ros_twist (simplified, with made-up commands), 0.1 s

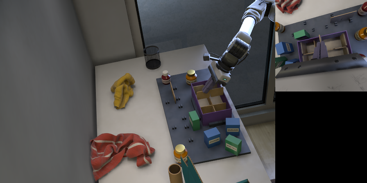R 712 -193 120, 56 -18 -81, -31 -95 0, 1. Base. Camera 1277 730 1094, -21 -73 -65, -90 41 -16

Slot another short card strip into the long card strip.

twist: {linear: {x: 0.000, y: 0.002, z: -0.080}, angular: {x: 0.00, y: 0.00, z: 0.00}}
gripper: {position: 0.000}
cmd_vel: {linear: {x: 0.000, y: 0.000}, angular: {z: 0.00}}
